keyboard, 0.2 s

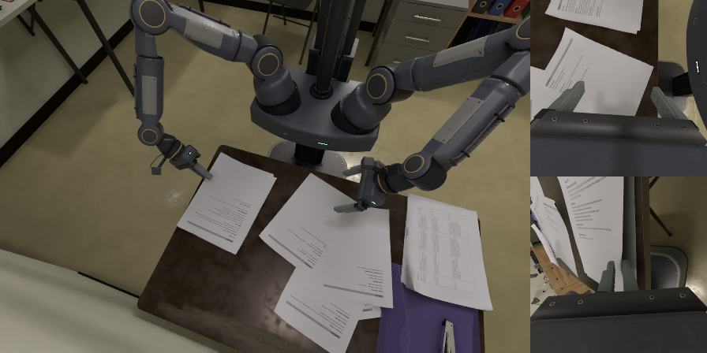R -209 802 453, 64 71 -28, -65 70 29, 12. L 213 694 341, -56 81 20, 33 0 94, 110. Base. Camera 834, -1 87 49, 100 1 0

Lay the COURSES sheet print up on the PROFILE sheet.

R> a4 r1 w1
